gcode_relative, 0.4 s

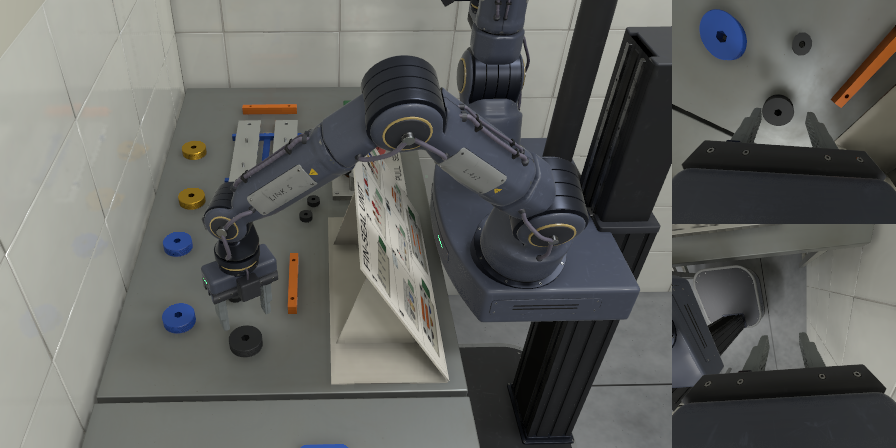R 29 -443 1043, 0 0 -100, -1 -100 0, 43. L 533 231 923, 0 -1 -100, -88 -47 0, 64. Base. Camera 405 976 1759, -2 -76 -65, -100 3 0

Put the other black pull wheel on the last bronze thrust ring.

T2 G91 G1 X2.8 Y12.1 Z-2.0 A-0.1 B0.1 C1.4 S63.7
